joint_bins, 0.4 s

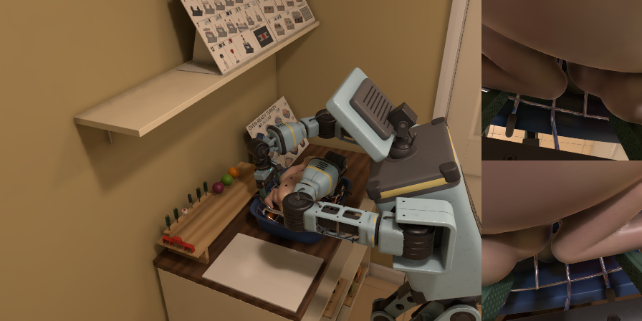R joints 121 25 -104 70 -75 95 -121, 566 -196 114, -23 -8 -97, 25 96 -13, 110. L joints 111 -7 -88 103 -103 87 100, 336 -150 118, 12 -16 -98, -17 -98 14, 110. Torso joints 431. Base. Camera 190 1228 1097, 29 -82 -49, -95 -30 -7

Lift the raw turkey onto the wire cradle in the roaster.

122 127 126 123 123 123 126 255 121 129 122 124 122 121 125 254 128 128 128 128
